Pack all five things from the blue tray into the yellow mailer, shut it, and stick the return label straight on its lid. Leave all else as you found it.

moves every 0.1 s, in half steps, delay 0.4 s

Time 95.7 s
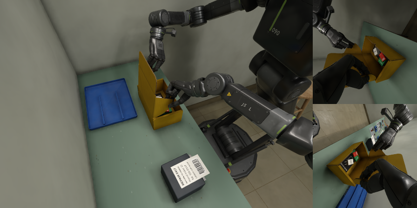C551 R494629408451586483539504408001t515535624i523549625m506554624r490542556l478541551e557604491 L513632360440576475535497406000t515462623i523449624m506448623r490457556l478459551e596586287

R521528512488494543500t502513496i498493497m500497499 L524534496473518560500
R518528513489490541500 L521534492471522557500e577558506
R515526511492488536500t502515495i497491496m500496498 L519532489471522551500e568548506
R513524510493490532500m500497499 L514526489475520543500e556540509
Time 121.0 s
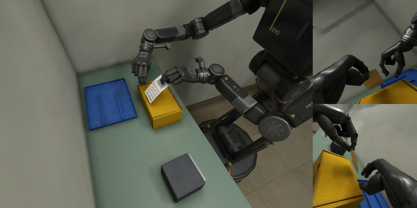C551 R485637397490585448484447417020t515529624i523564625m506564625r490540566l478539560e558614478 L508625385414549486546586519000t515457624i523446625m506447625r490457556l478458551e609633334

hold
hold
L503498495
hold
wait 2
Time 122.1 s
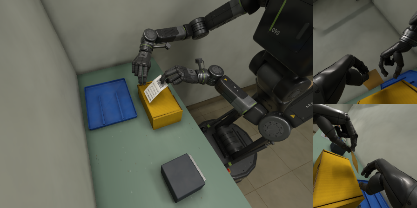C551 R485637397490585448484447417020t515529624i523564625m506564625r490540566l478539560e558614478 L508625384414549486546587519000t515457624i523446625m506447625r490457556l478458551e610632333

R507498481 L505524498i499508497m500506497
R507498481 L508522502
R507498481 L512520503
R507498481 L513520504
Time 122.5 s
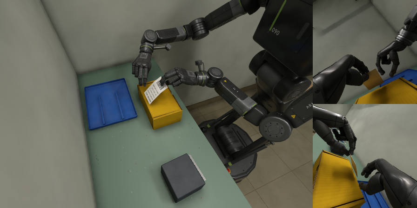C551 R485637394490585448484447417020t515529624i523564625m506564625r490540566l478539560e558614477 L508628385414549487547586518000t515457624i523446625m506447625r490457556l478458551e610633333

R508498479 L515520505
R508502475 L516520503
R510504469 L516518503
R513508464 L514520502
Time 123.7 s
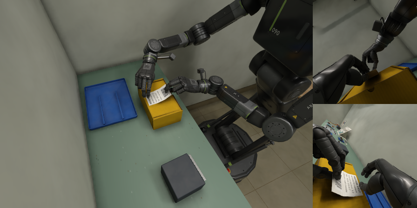C551 R490641379490585448484447417020t515529624i523564625m506564625r490540566l478539560e558617469 L513642387414549487547586517000t515458624i524447625m507447625r490457556l478458551e615635334

R504510497t499499501
Rt499497501
hold
Rt499494501
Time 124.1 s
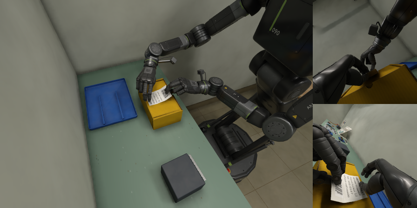C551 R491643377490585448484447417018t516531624i523564625m506564625r490540566l478539560e559618467 L514643387414549487547586517000t515458624i524447625m507447625r490457556l478458551e616636335

Rt499493502
Rt499492502
Rt499491502 Lt501494498i499504498m499503498
Rt499491502 Lt499500500i500501500m500501500
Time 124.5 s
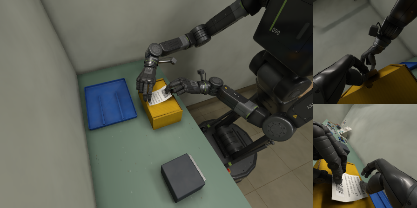C551 R491644377490585448484447417015t515534623i523564625m506564625r490540566l478539560e559618467 L514643387414549487547587517000t515458624i524447625m507447625r490457556l478458551e616636335

Rt499490502 Lt500501500i500499500m500499500
Rt499489502 Lt500502500i500498500m500498500
Lt500502500i500497500m500497500
Rt499488502 Lt500503500i500497500m500497500
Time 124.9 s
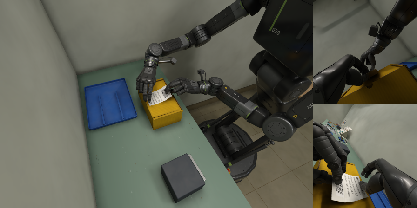C551 R491643377490585448484447417016t515533624i523564625m506564625r490540566l478539560e559618467 L514643387414549487547587518000t515458624i524447625m507447625r490457556l478458551e616636335

Lt500508500i500493500m500494500r500501504l500502503
Rt499488502 Lt500509500i500495500
Rt498487502 Lt500508499r500502507l501502506
Lt500506499l500500504
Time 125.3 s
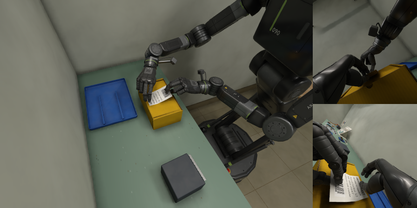C551 R491643377490585448484447417017t515532624i523564625m506564625r490540566l478539560e559618467 L514643387414549487547587517001t515461624i524445625m507444625r490457556l478458551e616636335

Rt498486502 Lr500500504l500500503
Lt500502500r500500502l500500502
Lt500501500r500500502
Rt498486502 L504498500l501500502
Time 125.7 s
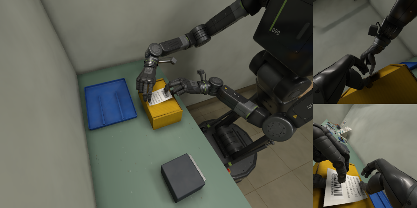C551 R491643376490584447484446417017t515532624i523564625m506564625r490540566l478539560e559618467 L514643387414549487547586517015t515469624i524439625m507439625r490459561l478460555e616636335

Lt500499500
Rt498485502 L504498500t500499501r500501501
L510498502t500498501l500501501
L520498505
Rt498485502 L531496510t500498500e513504495
Rt498484502 L540494508
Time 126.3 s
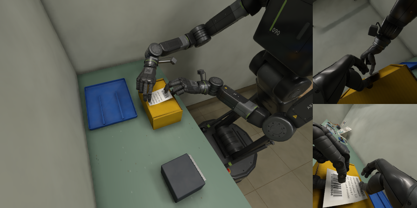C551 R491643376490584447484446417018t515531624i523564625m506564625r490540566l478539560e559618467 L514643387414549487547587518016t515470624i524439625m507439625r490459565l479460559e616636335

R505510503 L545486495
R509510504 L548478474
R522512510 L549470453
R536512517 L553464439
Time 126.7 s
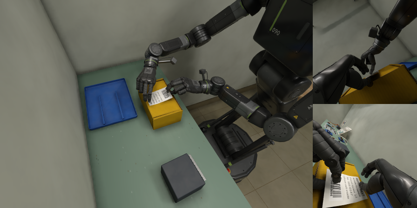C551 R491643376490584447484446417019t515530624i523564625m506564625r490540566l478539560e559618467 L517643388414549487547586518015t515469625i524439625m507439625r490460566l479461560e617636334

R548512521 L554462433e544490426
R554512521t502484502 L554460433499500502500e542484425
R555514520t503484502 L554462433e543480428
R554514521t505484502 L551464436
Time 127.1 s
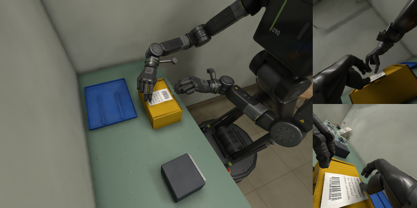C551 R492643377490584447484446417019t513530624i523564625m506564625r490540566l478539560e560619468 L526639384414550487547586518014t515468625i524439625m507439625r490460566l478461560e624637328

R554516521t506484503 L541468446
R554514521t507484503 L531476464
R550514520t507485502e528504540 L517488479
R545516517t507485502
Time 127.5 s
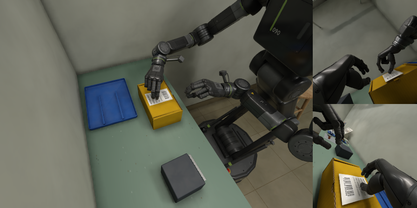C551 R501643380489584447484446417019t510530624i523564625m506564625r490540566l478539560e565621475 L536632371414549488547587517014t515468625i524439625m507439625r490460566l478461560e632635314

R530514512t507485502
R515514505
R496512498
R485512490
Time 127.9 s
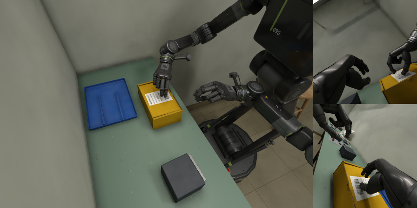C551 R510643384489584447484446417020t513529625i523564625m506564625r490540566l478539560e571622483 L543627363414549488547587517014t515468625i524439625m507439625r490460566l478461560e638632306

R472512484
R462514482t500488500
R455516478t498490500
R452516479
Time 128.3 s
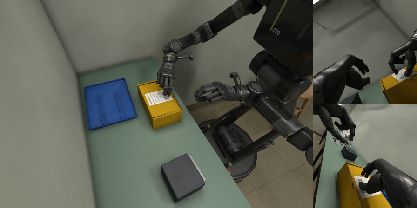C551 R513643385489584447484446417020t517529625i523564625m506564625r490540566l478539560e573622486 L543627363414549487547587517014t515468625i524439625m507439625r490460566l478461560e638632306

R452512479t494491501
R451512481t492491501
R453512482t490491501
R453512482t489492501
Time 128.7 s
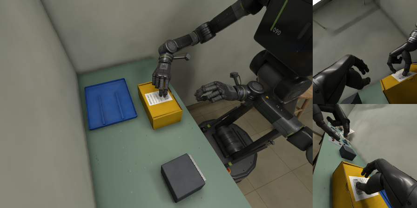C551 R507643383490585448484447417024t525526625i523564625m506564625r490540566l478539560e568622480 L543627363414549487546587517014t515468625i524439625m507439625r490460566l478461560e638632306

R453510482t488492501
R457510484t487492501
R468510489t486493501
R480510495t487493501
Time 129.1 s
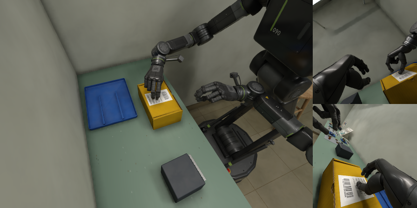C551 R498643379491585448484447417022t523527624i523564625m506564625r490540566l478539560e562620471 L543627363414549487546587517014t515468625i524439625m507439625r490460566l478461560e638632306

hold
hold
R497502501t494491501
R496492503t496491501
